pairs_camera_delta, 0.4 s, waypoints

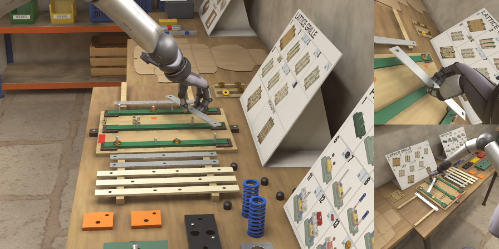R 11 -42 1510, -6 88 47, 85 -20 48, 15, tips 13 25 104, 18 53 105, 3 53 105, -11 53 102. Base. Camera 628, 1 -92 -40

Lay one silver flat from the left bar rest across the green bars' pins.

position x=+2 y=+11 z=+0 rotation rx=-0.2 ry=+1.6 rz=+0.4 grip=-15 thumb thumb_x=+0 thumb_y=+18 thumb_z=-6 index index_x=-1 index_y=-10 index_z=-3 middle middle_x=+1 middle_y=-5 middle_z=-2 ring ring_x=+0 ring_y=-1 ring_z=-1 | base forward=+0 left=+0 turn_left=+0.0
